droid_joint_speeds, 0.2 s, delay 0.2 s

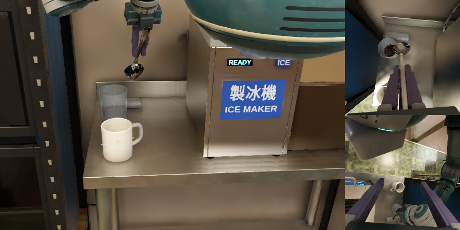R joints 88 0 -48 79 -75 110 -97, 256 68 484, -34 40 -85, 0 91 42, 80. L joints 59 39 -65 97 46 -86 -118, 445 194 241, 40 8 -91, 20 -98 0, 11. Torso joints 709. Camera -544 209 560, 89 -10 -45, -10 -100 2

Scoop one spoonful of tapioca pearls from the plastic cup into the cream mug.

[0.00, 0.00, 0.00, 0.00, 0.00, 0.00, 0.00, 0.00, 0.34, -0.35, 0.07, -1.43, 0.40, -0.13, -0.76, 1.00, 0.000]
